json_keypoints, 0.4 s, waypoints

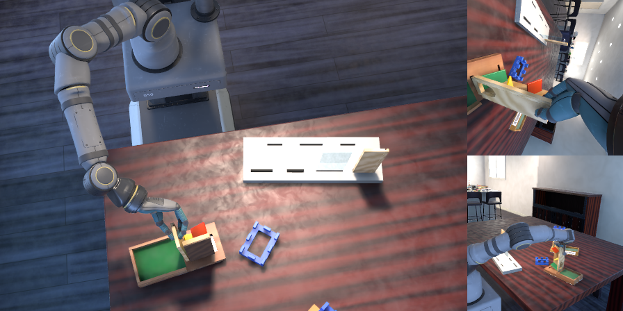R 640 2 196, 75 17 -64, -19 98 3, 4, tips 13 32 105, 18 48 105, 4 48 106. Base. Camera 975 129 1398, -39 3 -92, 15 99 -3
{"arm": {"points": [550.3, -17.7, 272.7, 642.3, -9.2, 195.2, 637.8, 13.9, 196.0], "thumb": [12.7, 32.1, 104.8], "index": [17.7, 48.2, 105.4], "middle": [3.7, 48.4, 105.7]}, "base": [0.0, 0.0, 0.000]}

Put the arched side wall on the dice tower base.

{"arm": {"points": [550.3, -15.4, 266.3, 642.0, -5.2, 189.0, 638.2, 14.4, 189.6], "thumb": [14.6, 46.1, 100.0], "index": [16.7, 40.4, 102.7], "middle": [4.0, 42.5, 102.8]}, "base": [0.1, 0.1, 0.000]}
